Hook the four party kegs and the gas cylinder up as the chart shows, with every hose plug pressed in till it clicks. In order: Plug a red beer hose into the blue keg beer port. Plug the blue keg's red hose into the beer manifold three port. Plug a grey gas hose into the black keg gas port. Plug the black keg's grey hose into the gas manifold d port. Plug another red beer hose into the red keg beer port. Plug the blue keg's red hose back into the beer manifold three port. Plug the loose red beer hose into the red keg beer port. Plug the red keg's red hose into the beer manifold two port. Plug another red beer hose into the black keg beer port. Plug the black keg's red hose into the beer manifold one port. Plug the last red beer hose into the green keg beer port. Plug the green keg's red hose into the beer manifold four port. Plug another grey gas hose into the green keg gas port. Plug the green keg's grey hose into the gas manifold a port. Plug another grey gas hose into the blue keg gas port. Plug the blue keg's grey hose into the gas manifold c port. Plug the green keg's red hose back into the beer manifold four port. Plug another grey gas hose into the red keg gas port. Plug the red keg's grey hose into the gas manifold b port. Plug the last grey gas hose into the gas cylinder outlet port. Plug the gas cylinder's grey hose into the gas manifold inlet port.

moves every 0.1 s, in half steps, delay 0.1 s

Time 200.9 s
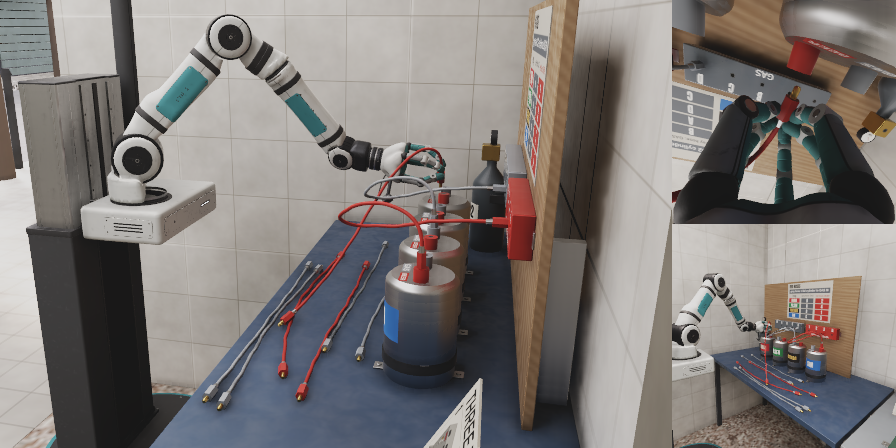C518 R570591648596512477526443578010t500481647i513504644m502506640r493511644l488491644e439511644

hold
R498498497
hold
hold
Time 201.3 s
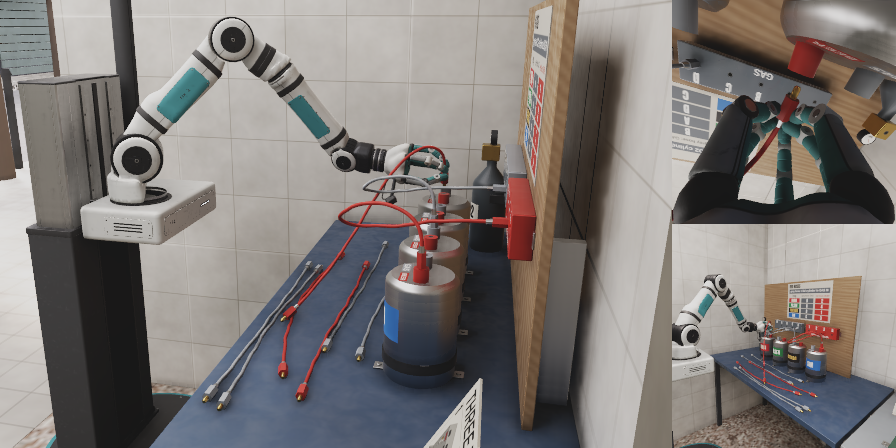C518 R571591647597511477525443579010t500481647i513504644m502506640r493511644l488491644e441511644

hold
hold
R497502499492500502500
R498506501484500505500
R500508500485500506500
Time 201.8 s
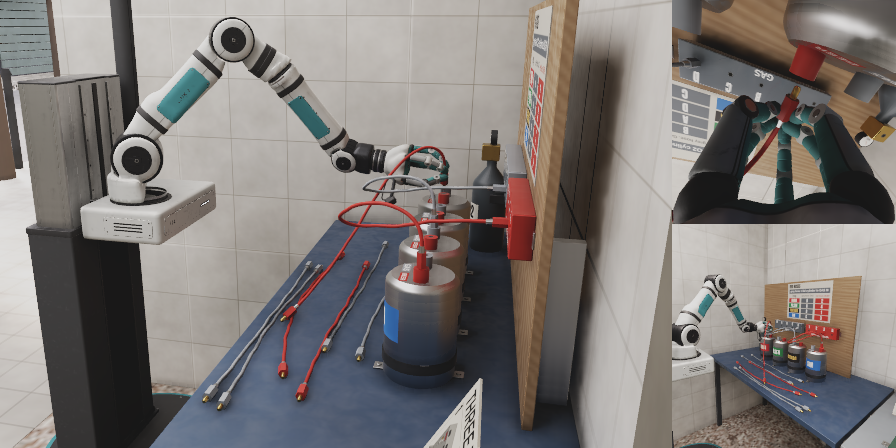C518 R571592647597511477526447581010t500481647i513504644m502506640r493511644l488491644e441512644

R499508498490500503500
R499506498
R497506499t500523486i474500482m492485488r514479482l522513483
R497508499t500518489i479499487m495489493r511484487l517511488
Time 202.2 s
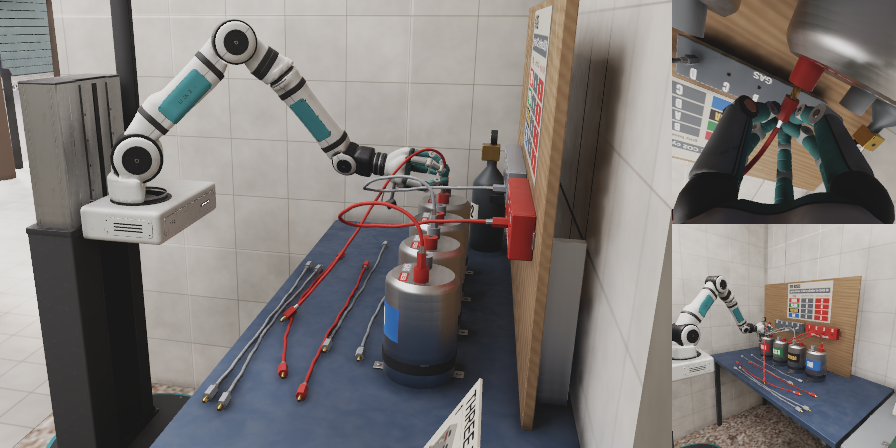C518 R572594647596512476527453584010t500481647i513504644m502506640r493511644l488491644e442513644

R496510498
R498508497
Rt500520489i477499486m494488491r512482486l518512486
R497506499t500522487i475500483m492486489r514480483l521513483
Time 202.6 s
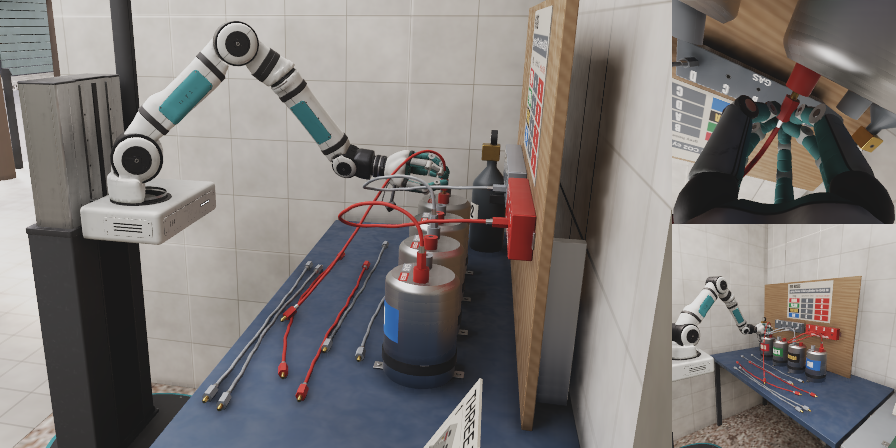C518 R572595647596511476526452584010t500481647i513504644m502507640r493511644l488491644e443514645

Rt500524485i472501480m491483486r515478480l524514480
Rt500525484i471501479m490482485r516477479l525514479
hold
hold
R496514498
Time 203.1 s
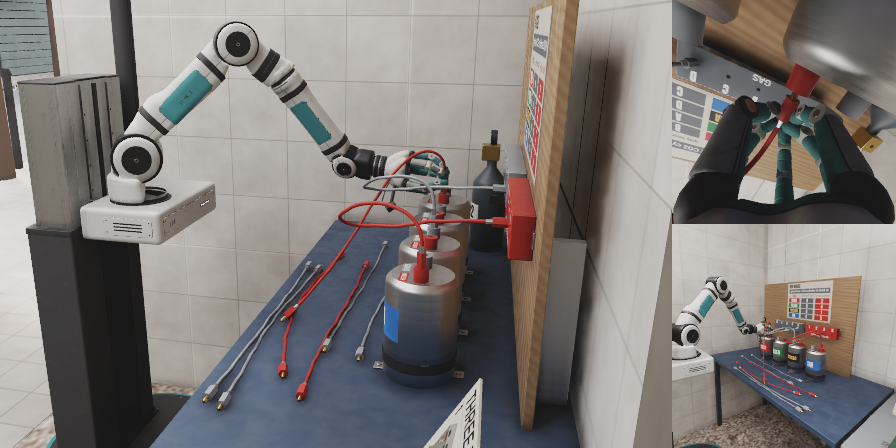C518 R571595647596511476526452584010t500482647i513504644m502507640r493511644l488491644e443514645

R495524499
R495528499
R496534500
R497538499
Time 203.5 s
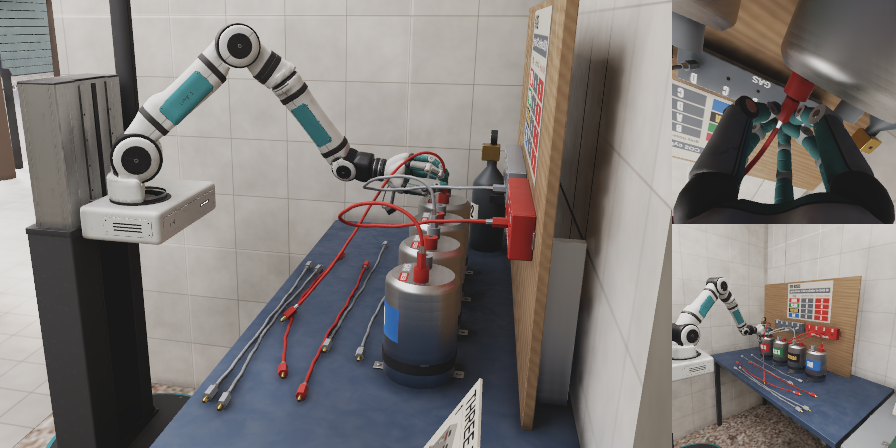C518 R571597647597510476526452584010t500482647i513505644m501507640r492511644l488492644e445515645

R497536499
hold
R496532500
R496522500
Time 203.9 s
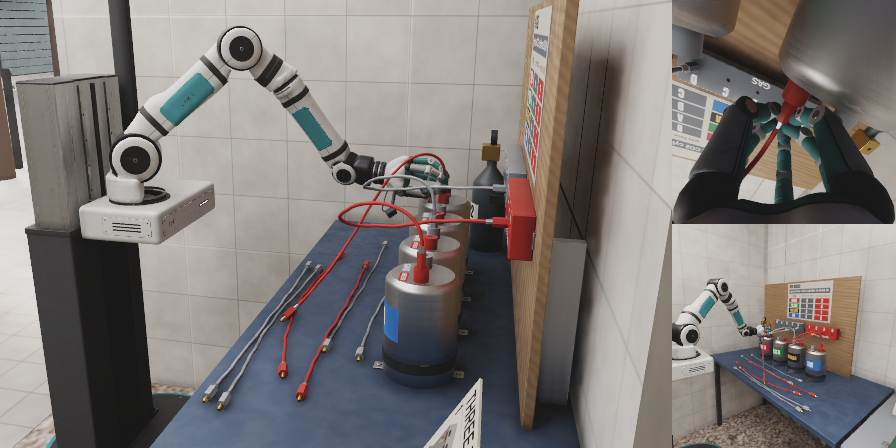C518 R571598647597509476526452584011t500482646i512505643m500508640r491512645l487492644e446517646

R496510500
R496504500
R496500500
R496500500
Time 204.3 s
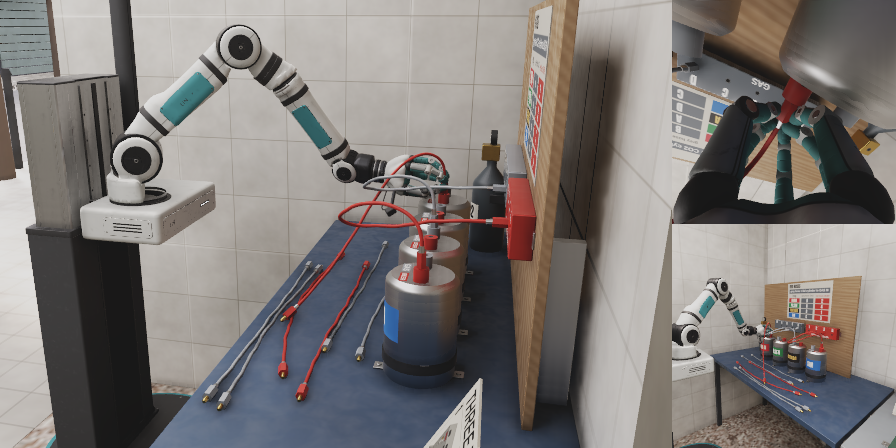C518 R571598647596511476526453584010t500482647i512505644m501507640r492512644l488492644e445516645

hold
R496500500
hold
Ri473502480m491483486l525513480
Rt500516490i481499487m496490493r511484487l516510488
Rt500500496i500494497m508505502r499500497l498503497
Rt500489500i515489502m516516506r491512502l485498502
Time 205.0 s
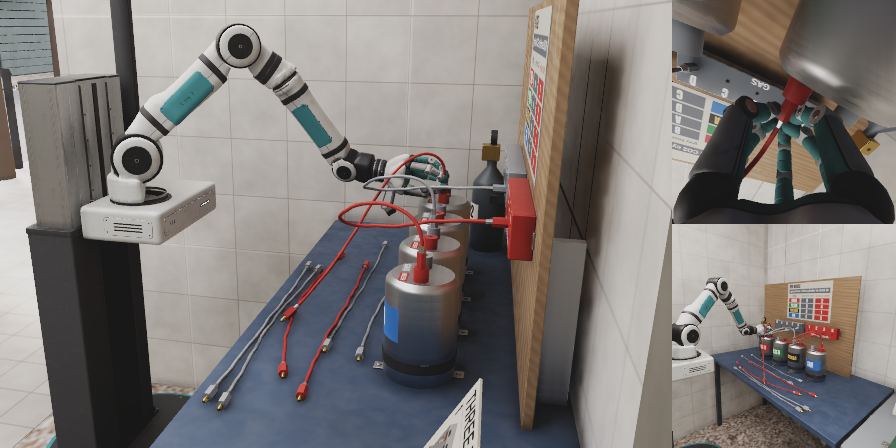C518 R571598647596511476527453584010t500482647i513505644m502507640r492512644l488491644e444515645

Rt500488500i517488503m516517507r489514503l482498503
Rt500488501i518487504r490513503l482498504
Rt500495500i516486503r495506501l491500501
Rt500499500i516488503r499501500l498501500
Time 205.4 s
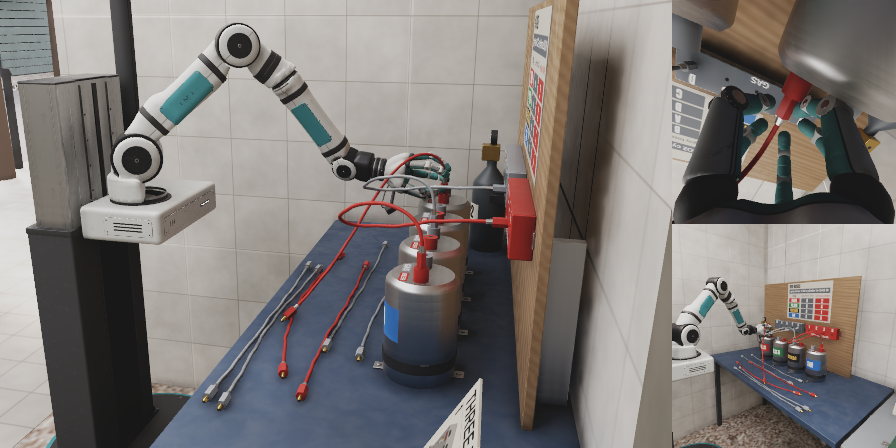C518 R571597648596511476526452584044t500469646i523498644m517523646r482525647l471489647e444515645

Ri515487503
Ri515486504
Rt500501500i516486504
Ri516485504m500501500
R493512495i516484504
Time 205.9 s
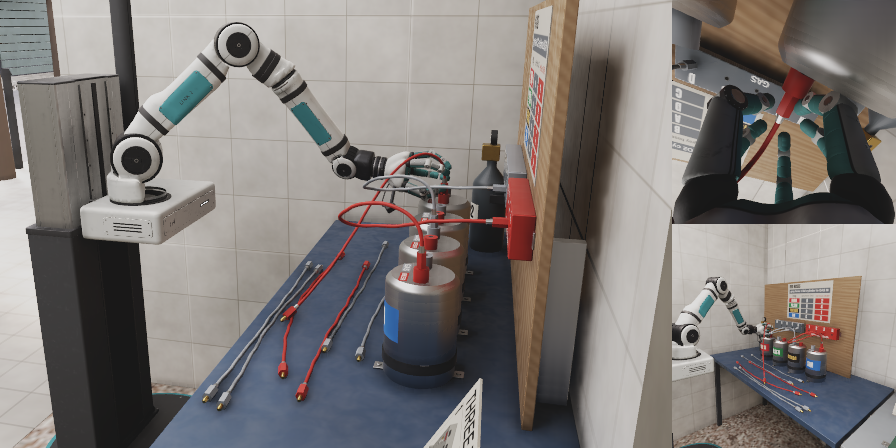C518 R571596648596512476526452584045t500469646i526496644m518524647r482525646l470491646e444515645

R476508498i516483504
R455504503i516483504
R435500503498500504500i513483503
R424490501499500510500
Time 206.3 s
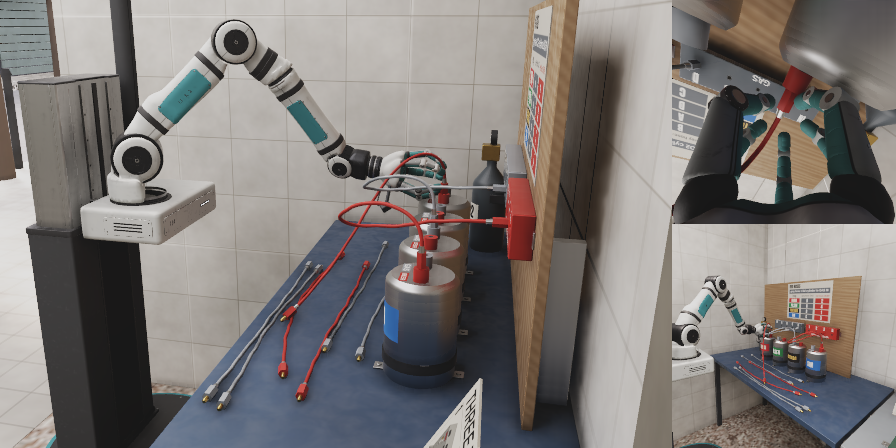C518 R567596649596512476527452583045t500470646i532489646m518525647r482525646l470491646e441512645

R404486494500502523500i504493501
R384484484502504536500i492509499
R376492475504508542500i488513498
R376504466500512544500i489513498
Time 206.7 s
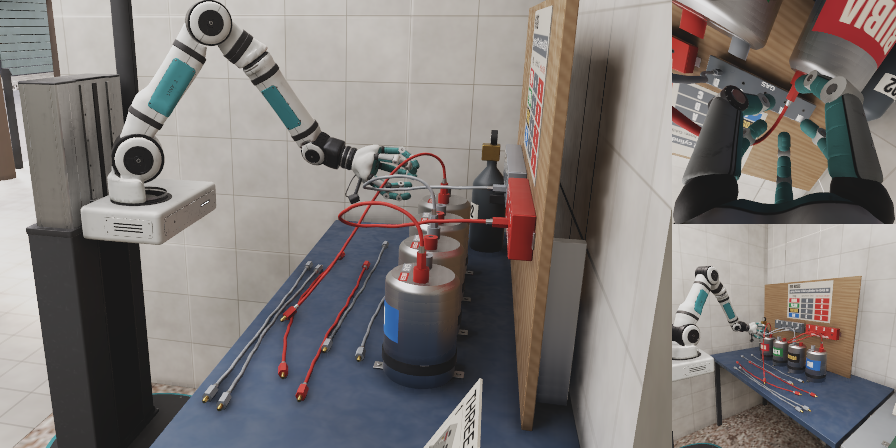C518 R547595647593528475535457583045t500470646i540478649m518525647r482525646l470491646e424500642

R381514459493514539500
R384520452486516536500
R390528444484520535500
R398532432485522537500
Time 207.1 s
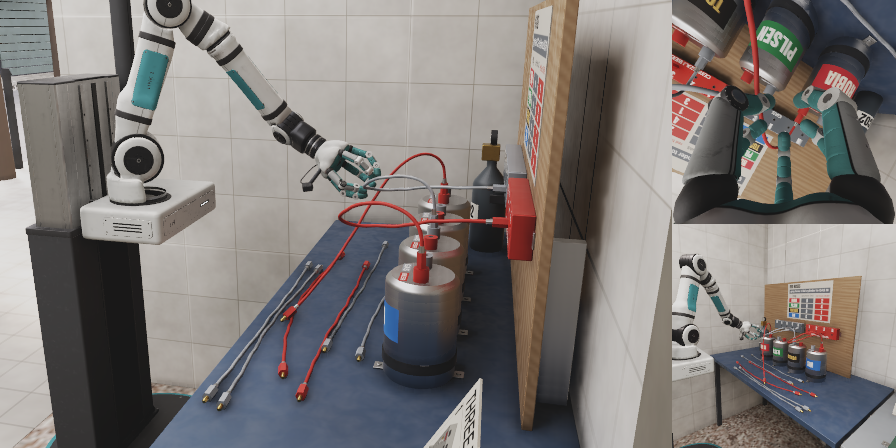C518 R520598638578551465554474580045t500470646i530490647m518525647r482525646l470491646e405492637

R412536417488526539500
R428538405492532542500
R451542397499538545500
R471544392506542543500
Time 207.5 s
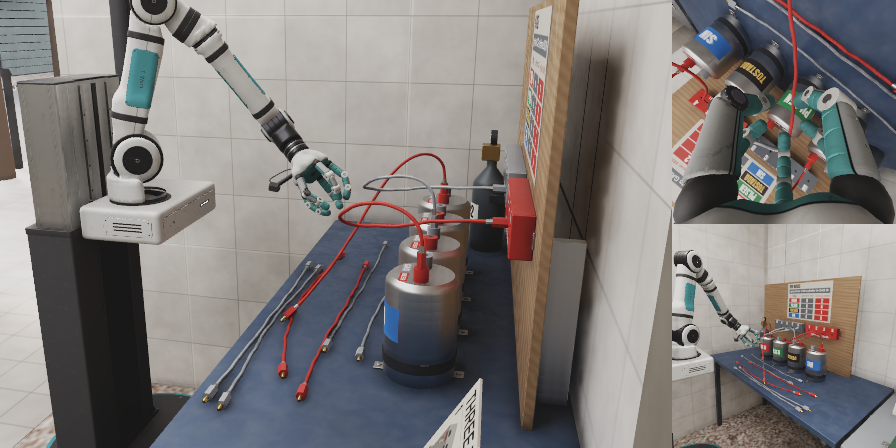C518 R501606621553566447572498569045t500470646i530491647m518525647r482525646l470491646e400491634

R483548392512544540500
R485554400516540539500
R485564430516528535500
R484566461513518527500
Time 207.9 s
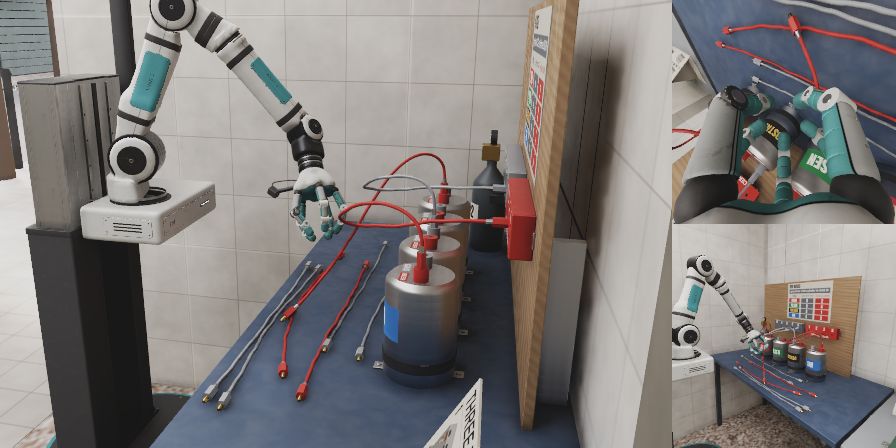C518 R495618598512581443587519546045t500470646i530491647m518525647r482525646l470491646e415495631

R486546485508510518500
R490524494503504510500
R495508499
R497502499
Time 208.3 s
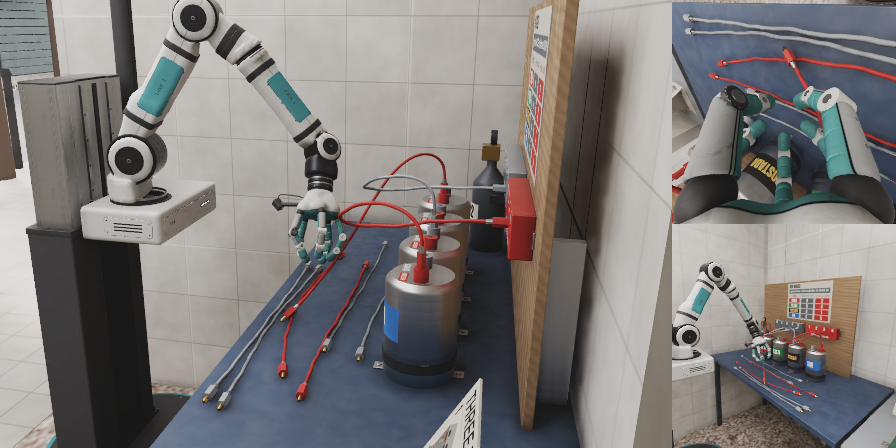C518 R492628593495585448587529539045t500470646i530491647m518525647r482525646l470491646e426500628

hold
hold
R486522496505498509500
R477546493512496516500
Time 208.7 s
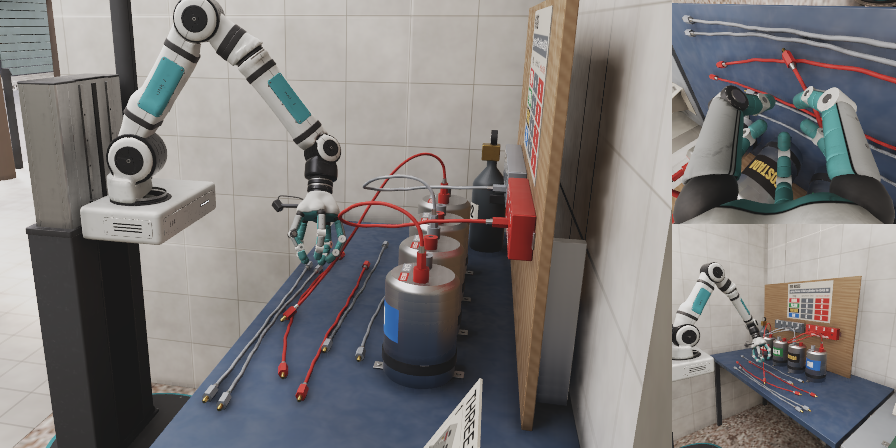C518 R492629593494586449587530540045t500470646i530491647m518525647r482525646l470491646e426500628

R481560491515494521500
R487564489513494522500
R496558489510496517500
R501548490509498511500t500501500i497501499m499498500r501499500l501500500
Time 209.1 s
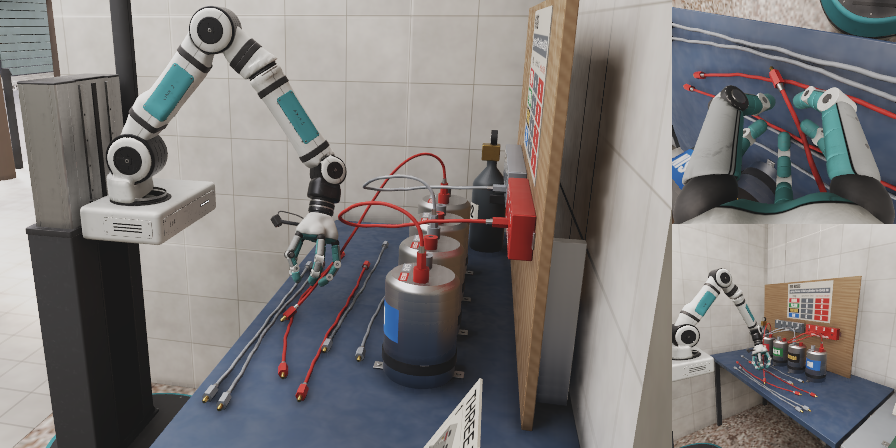C518 R488643592482588457579539546045t500470646i530491647m518525647r482525646l470491646e436506625

R502536492t500504500i494502499m497495500r503496500l504501500
R501528495t500508500i491503500m495493500r505493500l508502500
R501514497500500500500t500510500i489503500m494491500r506491500l510503500
Rt500510500i493502500m497495500r506491500l511504500
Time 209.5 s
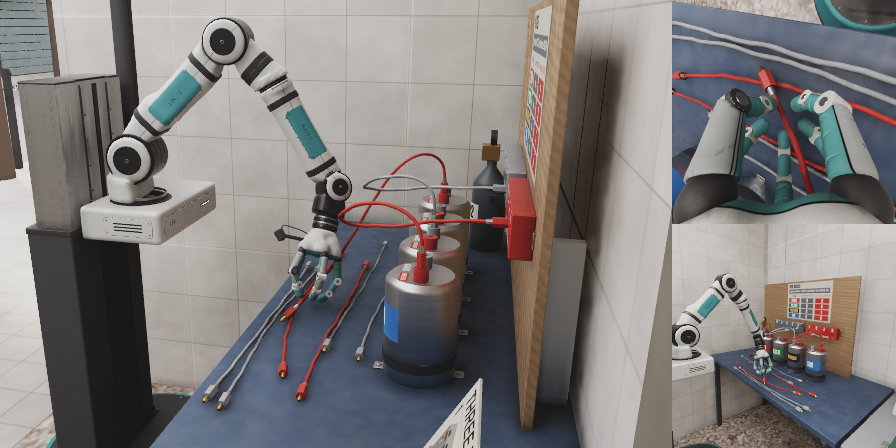C518 R489651590479589459578541548034t500475646i524493647m514520647r485521647l475492647e443512623

Rt500504500i495502500m497495500r503496500l505502500
Rt500504500i496501500m497496500r502497500l505502500
Rt500502499i495502498m496495498r503496498l504501498
Rt500501500i498501500m499498500r501499500l501500500
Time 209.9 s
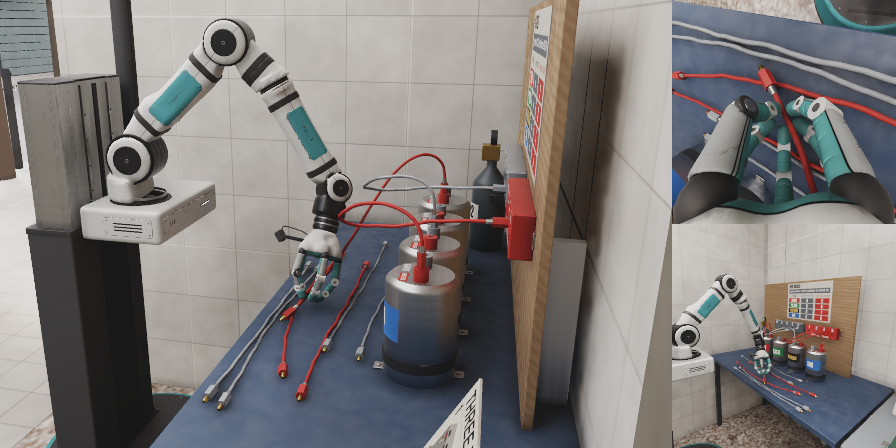C518 R489651590478589459578541548020t500482646i517495647m511514647r490514647l483495647e443513623

Rt500501500i497501499m498497499r502498499l503501499
Rt500502499i496501498m497497498r502497498l504501498
Rt500501500i499500500m499499500r500499500l501500500
R497498499i502499501m501502501r499501501l499500501
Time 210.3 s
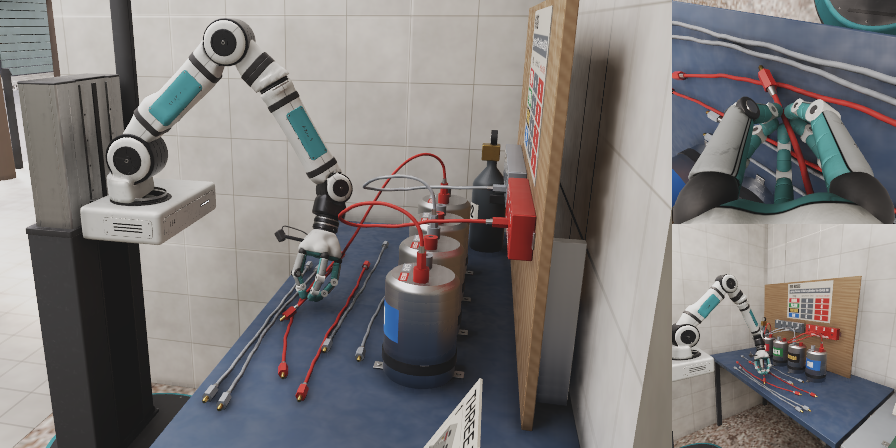C518 R489651590478589459578541548013t500484646i513496646m508511645r492511645l487496645e443513623

R489494502501500502500
R477488504500500504500
R453476511501502509500m501501500
R433462516502504515500
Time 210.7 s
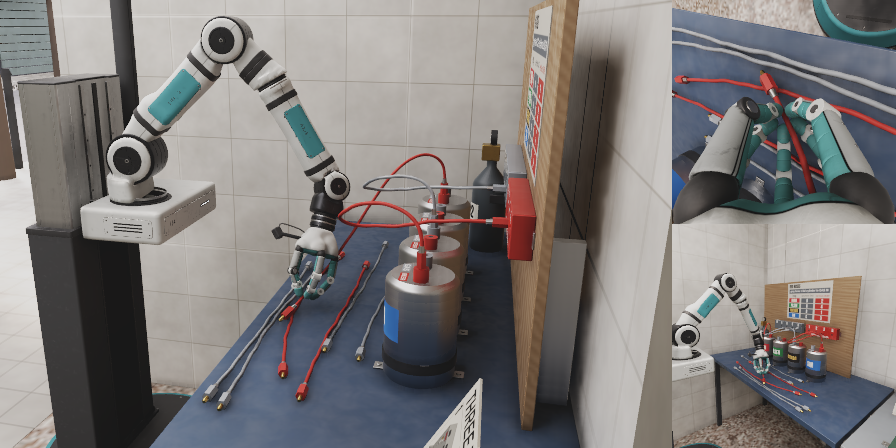C518 R485649591476588459577543548016t500484646i515495647m509513647r491513647l485495646e442511623

R431442513501504518500
R437430500502504520500
R449432468503504521500
R463444436503504521500
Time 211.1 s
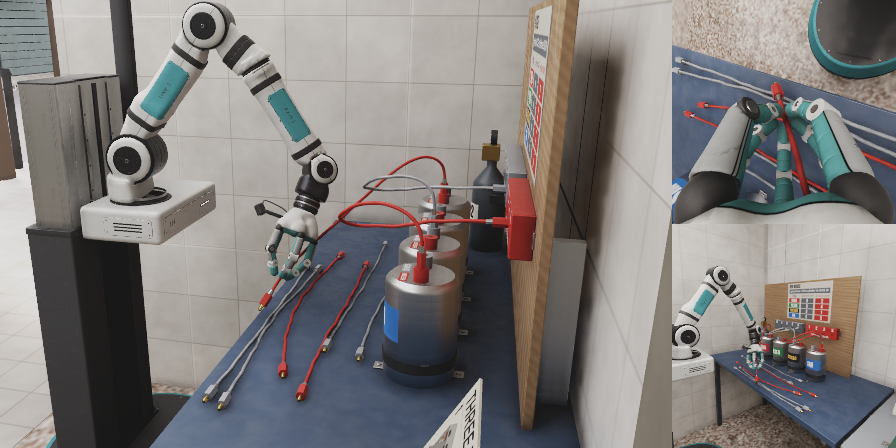C518 R471636592464585461572552547017t500484646i515495647m510513647r490513647l485495646e432504624

R473466418502506520500
R475486415501504518500
R474496427501502513500
R470498446500502507500
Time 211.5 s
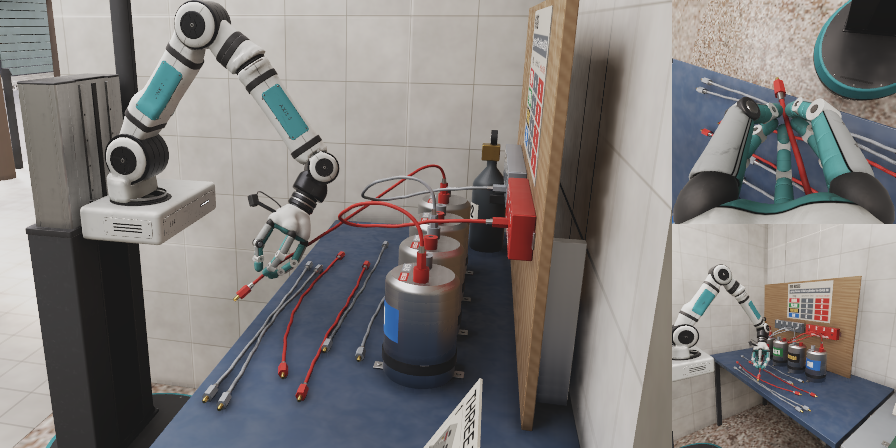C518 R465630575451580464565560546017t500484646i515495647m510514647r490513647l485495646e430503617

R465500456
R465500460
R474498471m499499500
R484498484
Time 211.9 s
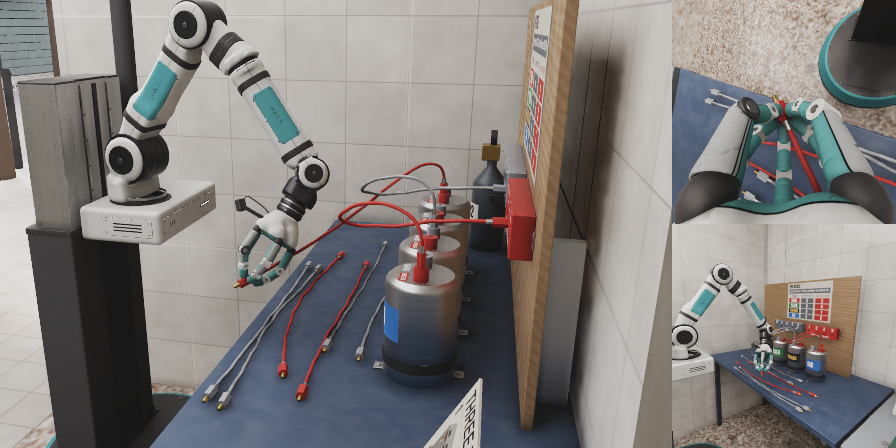C518 R458630566449579465565562545017t500484646i515495647m510514647r490513647l485495646e428503613

hold
Rm499499499
hold
Rr501499499
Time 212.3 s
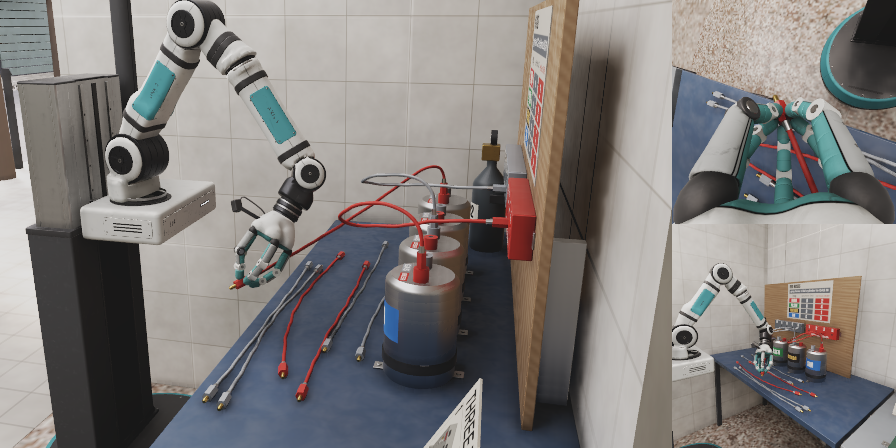C518 R457630565449579465564562545017t500484646i515495647m510513647r490514647l485495646e427503612

Rt500499501
hold
hold
hold
Rt500501500i499500500
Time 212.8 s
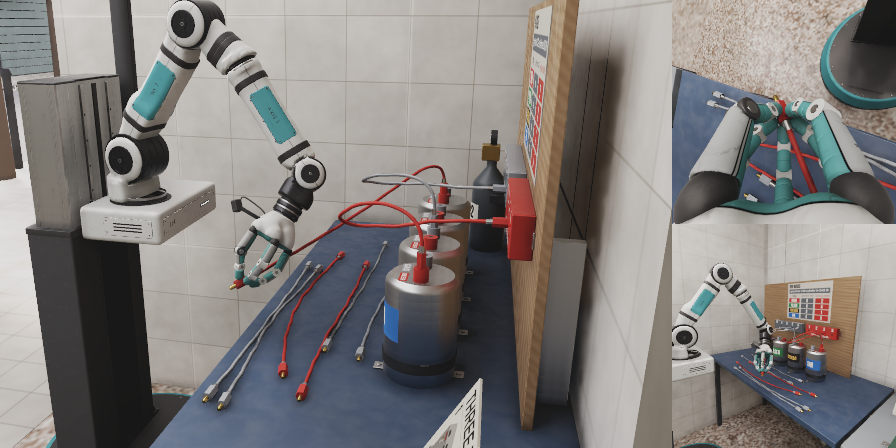C518 R457630565449579464564562545017t500483647i515495647m510513647r490513647l485495646e427503612

Rt500505500i496501500l504501500
Rt500506499i495502500r500501500l505501500
Rt500501499i495502500r499500500
Rt500504498i496501498m497496498r502496498l504501498
Rt500508496i489503493m493490494r507489494l510503493
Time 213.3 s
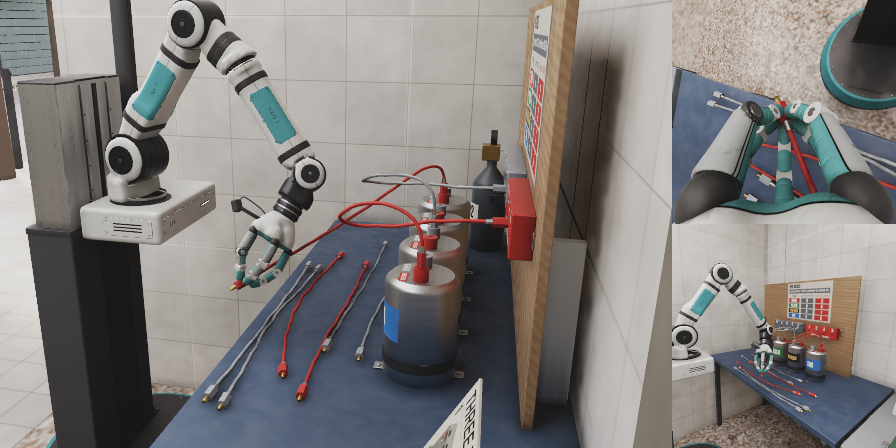C518 R457630565449579464564562545017t500486647i513496648m510514647r490515647l487496648e427503612

Rt500513493i483505488m490485490r511485490l517505488
Rt500513493i482506488m489484489r511485489l518505488
hold
hold
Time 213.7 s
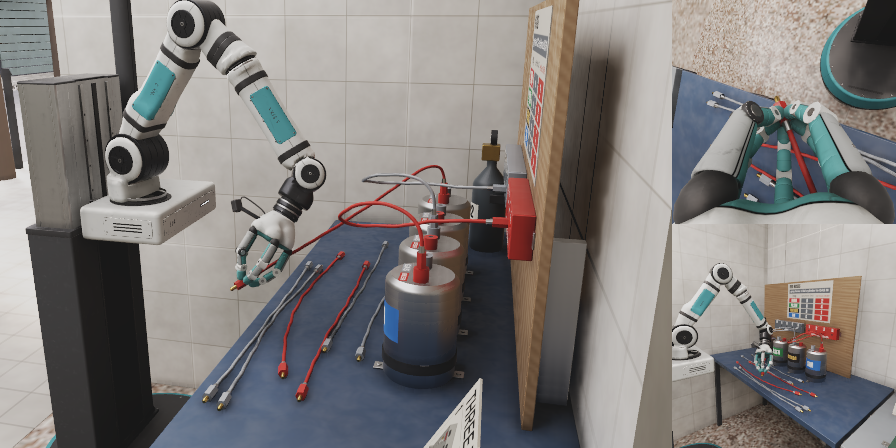C518 R457630565449579464564562545013t500488646i512496646m509513646r491513646l488496646e427503612

hold
hold
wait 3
R503492498499496498500
R512482497498488492500
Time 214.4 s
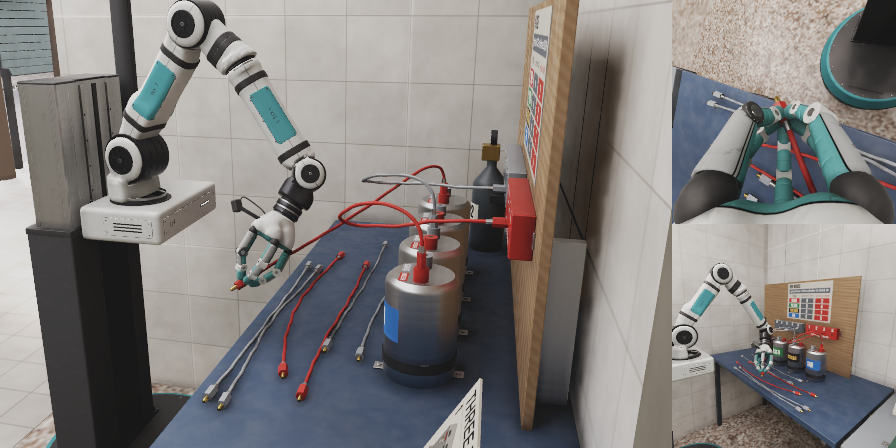C518 R457630565450579464564562545012t500489646i512496646m509513646r491513646l488496646e427503612

R526462496495478484500
R542442496493466476500
R554430496492456470500
R558424496489450469500
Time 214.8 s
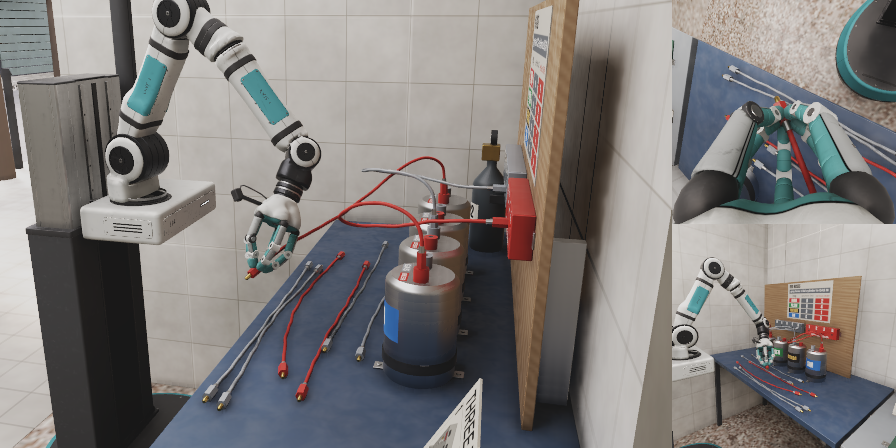C518 R465620564469583452562555556012t500488646i512496646m509512646r491513646l488496646e419498617

R560420492488448472500
R563420493488448472500t500512493i484505489l516505490
R566418494487446473500
R569416492483446475500
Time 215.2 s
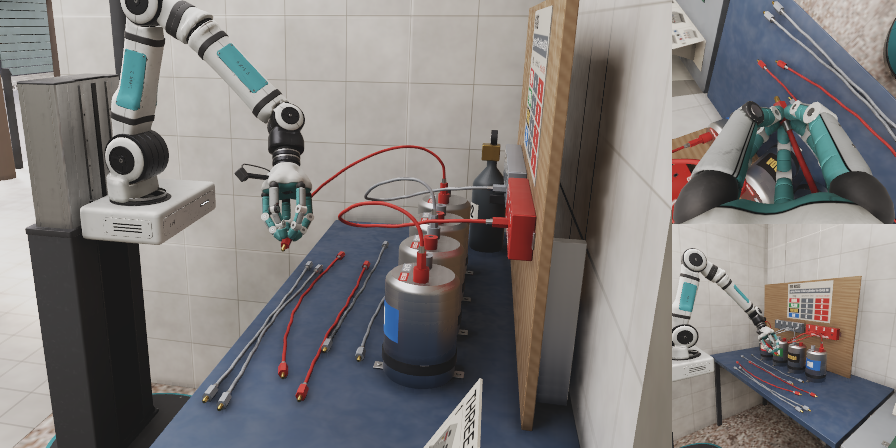C518 R481603562509580441547549573012t500488646i512496646m509512646r491513646l488496646e400491624

R576418490482446478500
R583420488480446482500
R593424485479446484500
R601430482479446487500
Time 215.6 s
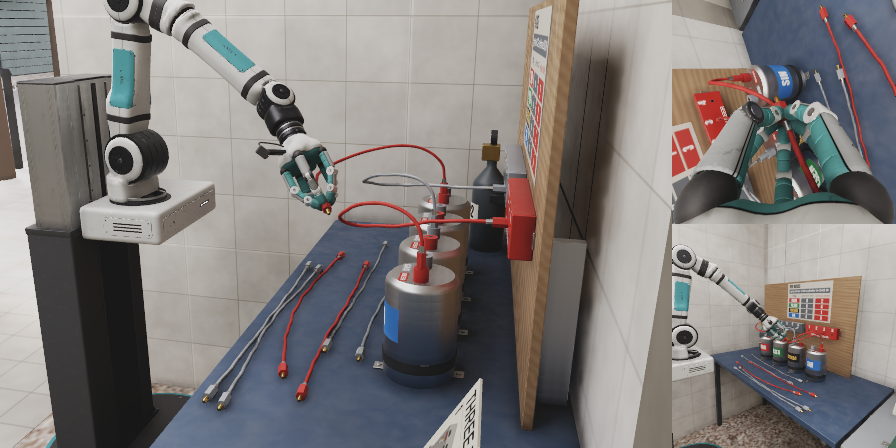C518 R499585560545568442522555581012t500488646i512496646m509512646r491513646l488496646e390490628

R609440480476444491500
R616452481475444494500
R621470478476444498500t500512492m488486489
R622482475477446500500
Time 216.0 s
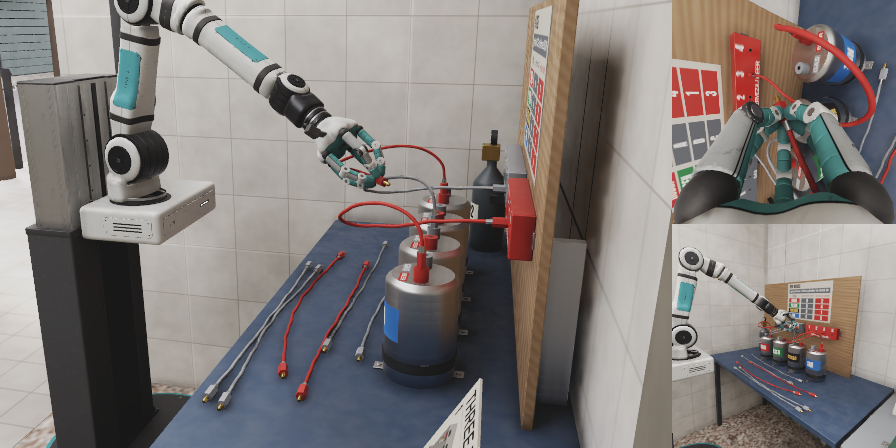C518 R525573557570555456492568573012t500488646i512496646m509512646r491513646l488496646e397491624

R621494473478448501500
R617502473476448502500
R612516474479450503500
R608532474480454502500
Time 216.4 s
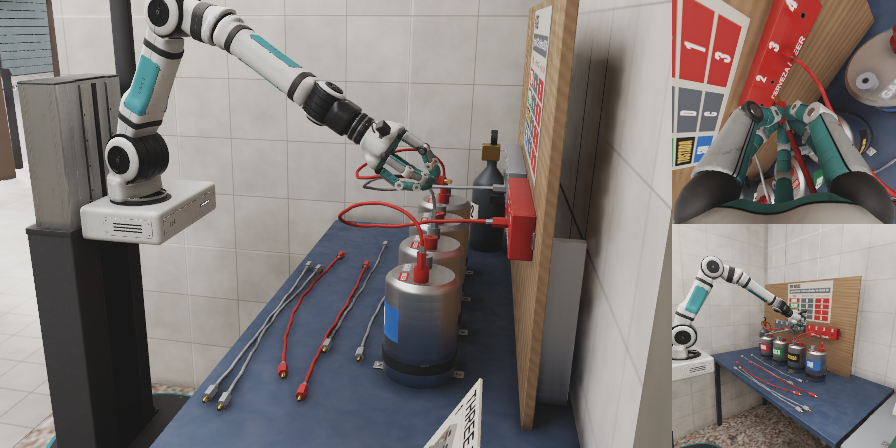C518 R552573553583552477465579551012t500489646i512496646m509513646r491513646l488496646e416497613

R588548476483464503500
R563558481490476503500i485505490r511485489
R540548488497486502500
R521530492498492501500
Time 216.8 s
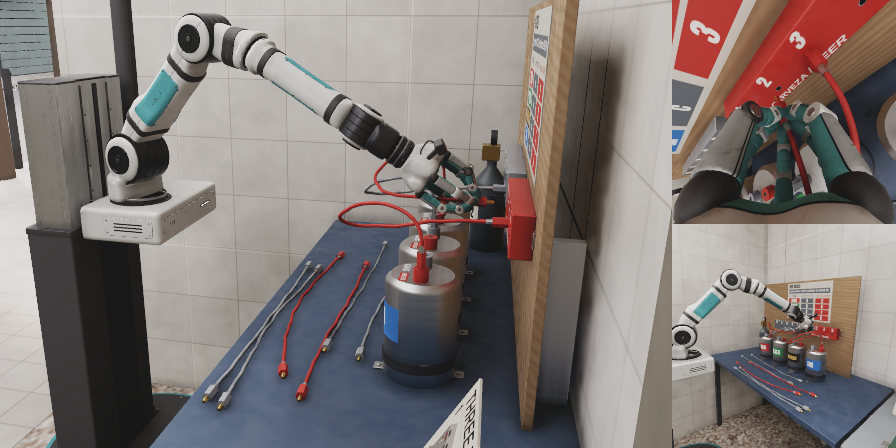C518 R570584550584553493451581533012t500489646i512496646m509513646r491513646l488496646e433510602

R509512495
hold
hold
hold
hold
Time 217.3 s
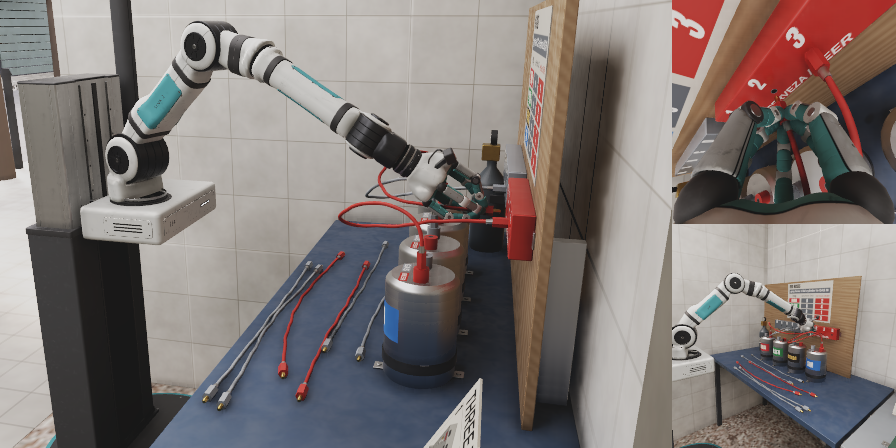C518 R572587549584553494451581531012t500489646i512496646m509513646r491513646l488496646e437514599

R498500501
hold
R497498502i485505491m489485488l515505491
hold
hold
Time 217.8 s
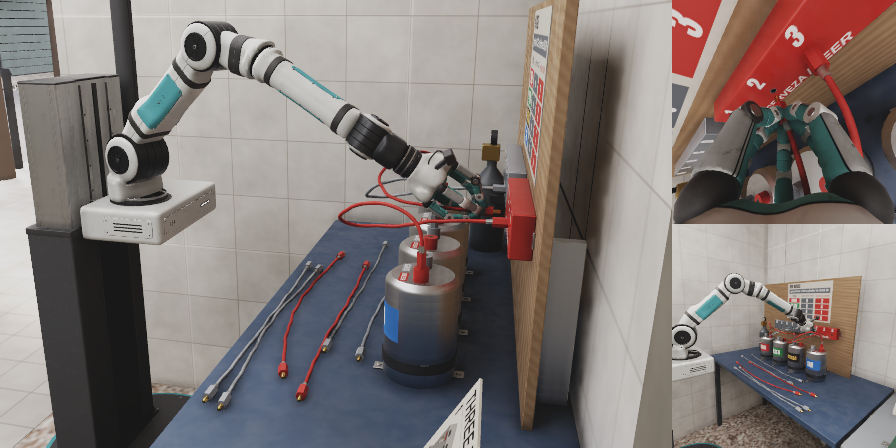C518 R572587549584554494451581531012t500489646i512496646m509512646r491513646l488496646e437514599

hold
R504500500499500498500
R511500498500500496500
R512500497
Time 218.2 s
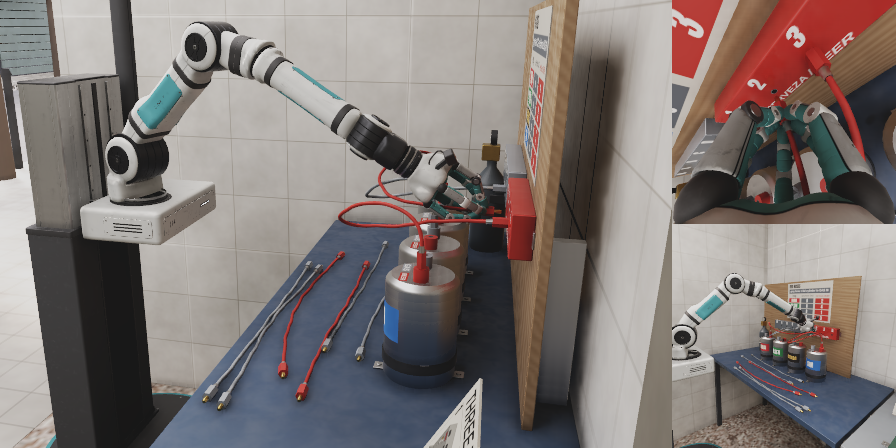C518 R573588549585553494451582531012t500488646i512496646m509512646r491512646l488496646e437514599

R511496498
R511496498
R514498496
R518498494
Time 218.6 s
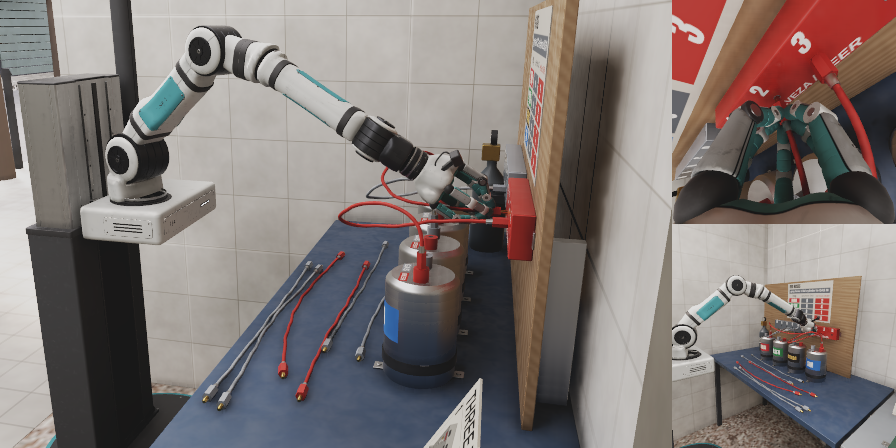C518 R576588548585552494452582531012t500488646i512496646m509512646r491512646l488496646e439516599

R520496495
R525498495
R526498494
R524498493t500511494i483505489m490485490l517504489
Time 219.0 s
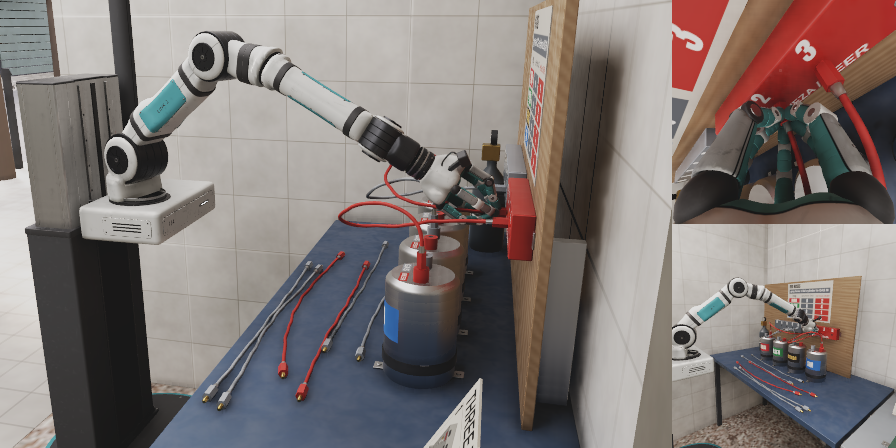C518 R579587548585552495452582531012t500490645i512497646m509513646r491513646l488497646e442519597

hold
R512500497
R504500500
R500500500
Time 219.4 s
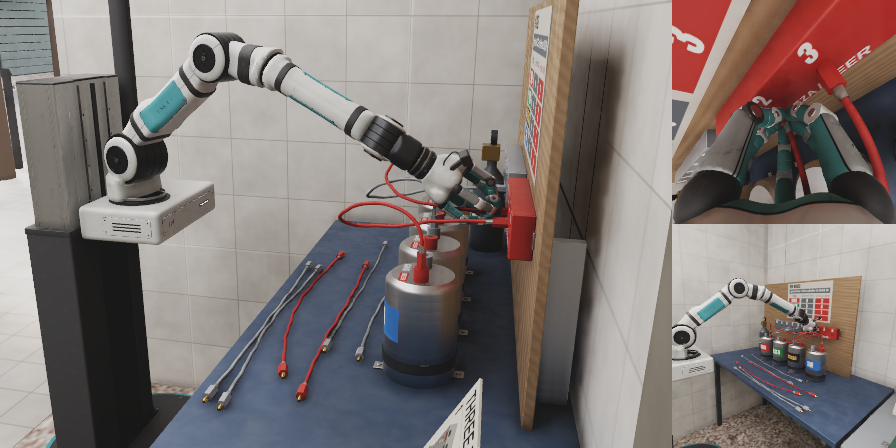C518 R579587548585553495451582531013t500490645i512498646m509514646r491514646l488498646e442520597

R497500499
R498500501
R498500501r511485490
hold
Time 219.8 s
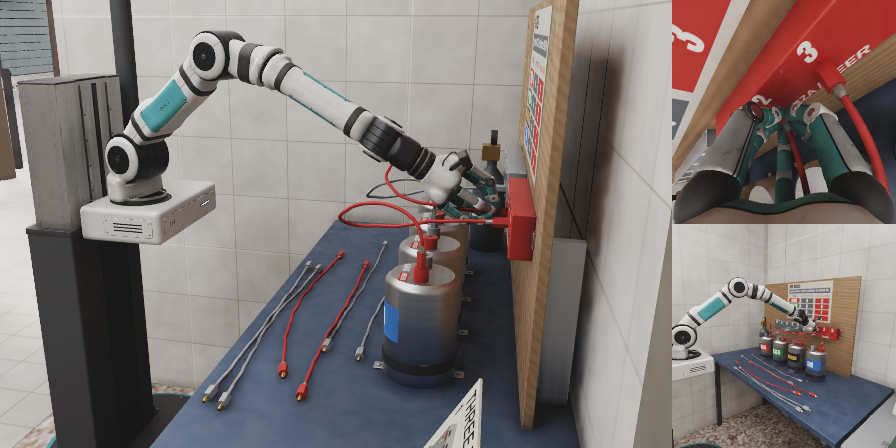C518 R579587548585552494452582531012t500489645i512497646m509513646r491513646l488497646e442519598

hold
R500498500t500506497i491503495m495493496r505493496l509503495
Rt500501500i499500500m499500500r500500499l501500500
R500498500499500498500t500499500i501500500m500501500r500501500l499500500
R500498500
Rt500499499i501500499m501500499r500500499l500500499
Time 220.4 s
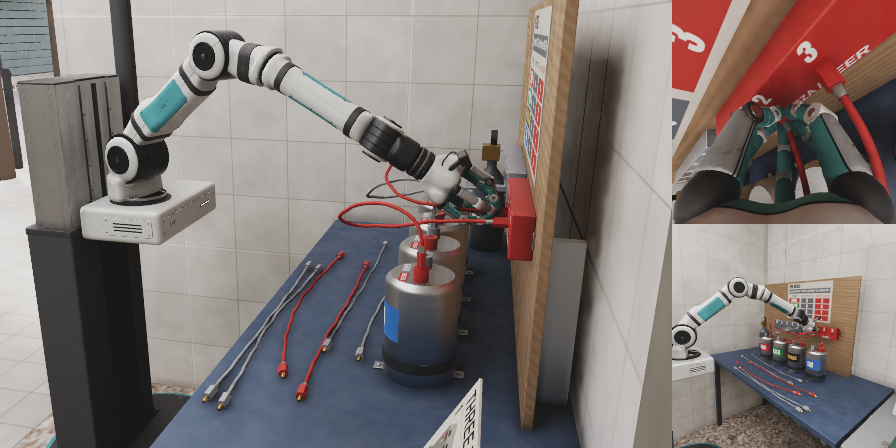C518 R578587548585552494452582531015t500488646i513497647m509514646r490515646l487497647e441519598

R497496499t500499499m501500499r499501499l499499499
R487480498t500494500i505498500m503504500r497504500l495498500
R476460495t500488501i510496500m506508500r494508500l491496500
R461440497t500486501i512495500m509512500r492511500l489496500
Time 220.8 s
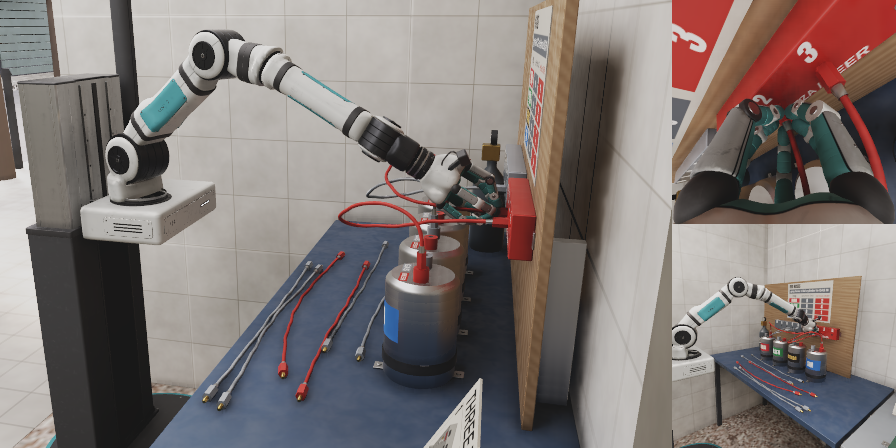C518 R578586548586551494452582531020t500486645i514496646m511516646r488516646l485496646e440518598

R452428501t500487501i512495500m509512500r492511500l488496500
R447424501t500489501i512496501m508510501r493510501l488496501
R442432499501504502500m504505501r496505501
R414456492502516499500t500495500m501501500r499501500
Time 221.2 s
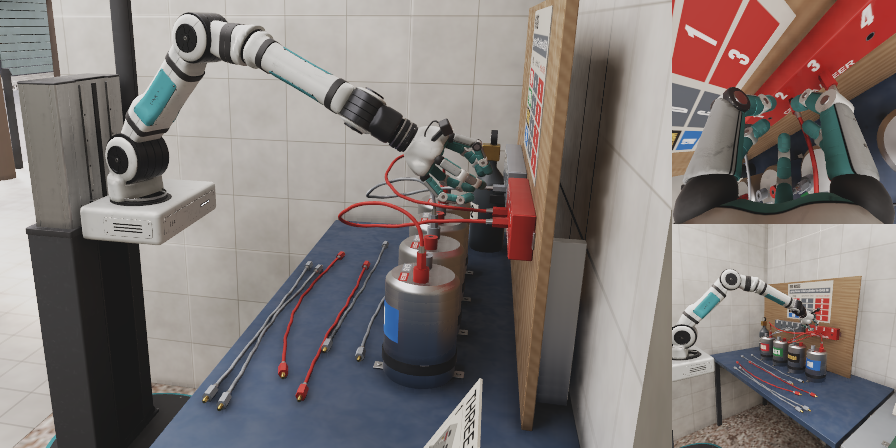C518 R568572547586551494453583531050t500470647i528491646m520528646r480528646l472491646e431509601

R387480485501528495500i502499500m499499500
R373492482500536496500m499498500r501498500
R373496482499538498500m499498500
R386500483498536501500
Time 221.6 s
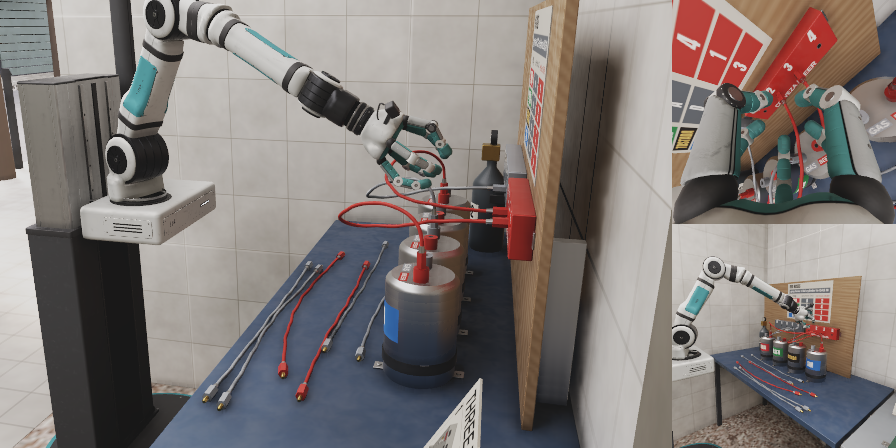C518 R546565544585549478462584539055t500465647i533489647m521529646r479529646l468490647e414497610

R400502484499532503500
R407502483498532504500
R395506478500536507500
R386512476501538509500
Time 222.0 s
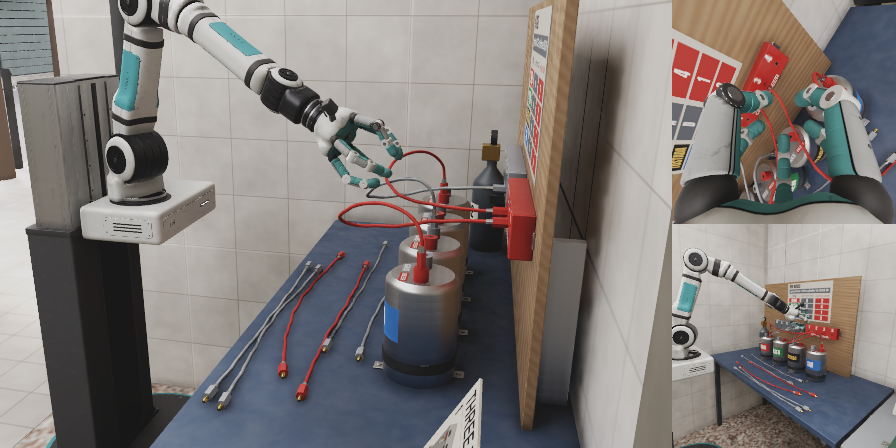C518 R523565540576549457472584547054t500465647i533489647m521528646r479528647l467490647e399492619

R399520474504534511500
R416530471506530515500
R429542465510530517500
R434562455518534522500
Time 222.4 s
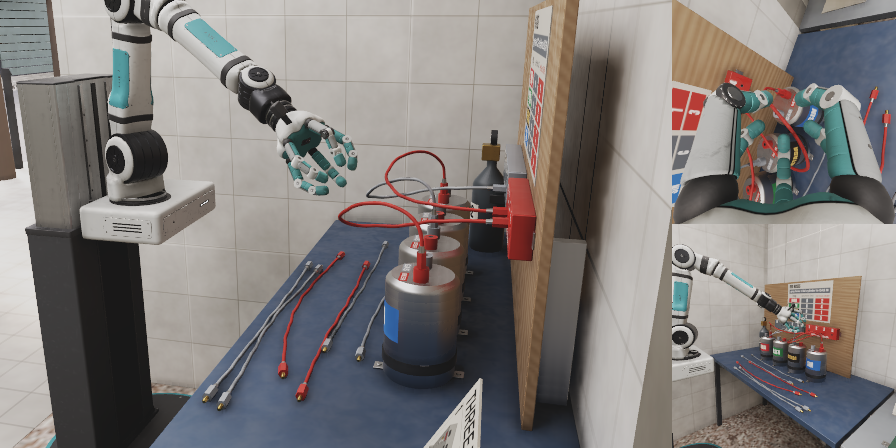C518 R500569534559555441479581555054t500465647i533489647m521528646r479528647l467490647e390490625

R446584444523534528500
R469598439529532529500
R491606441532528527500
R504610444536524525500
